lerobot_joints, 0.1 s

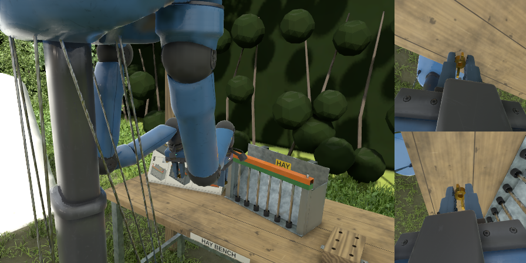R joints -38 22 83 0 -104 -78, 463 88 175, 2 1 -100, 89 45 2, 18. L joints 8 -15 125 0 -101 30, 362 256 171, 16 2 -99, 61 -79 8, 18. Torso joints 773. Base. Camera -283 -752 687, 57 78 -26, 81 -58 3
{"right_j1.pos": -38.4, "right_j2.pos": 21.7, "right_j3.pos": 82.9, "right_j4.pos": -0.2, "right_j5.pos": -103.5, "right_j6.pos": -78.5, "right_grip.pos": 19, "left_j1.pos": 8.1, "left_j2.pos": -15.5, "left_j3.pos": 125.4, "left_j4.pos": 0.1, "left_j5.pos": -100.8, "left_j6.pos": 29.9, "left_grip.pos": 19, "t1.pos": 773.3, "forward.pos": 0.0, "left.pos": 0.0, "turn_left.pos": 0.0}

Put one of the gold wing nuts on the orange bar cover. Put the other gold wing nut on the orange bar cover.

{"right_j1.pos": -36.3, "right_j2.pos": 23.4, "right_j3.pos": 90.5, "right_j4.pos": -0.3, "right_j5.pos": -111.0, "right_j6.pos": -81.1, "right_grip.pos": 0, "left_j1.pos": 7.8, "left_j2.pos": -14.3, "left_j3.pos": 134.7, "left_j4.pos": -0.2, "left_j5.pos": -108.2, "left_j6.pos": 30.1, "left_grip.pos": 0, "t1.pos": 773.2, "forward.pos": 0.0, "left.pos": 0.1, "turn_left.pos": 0.0}
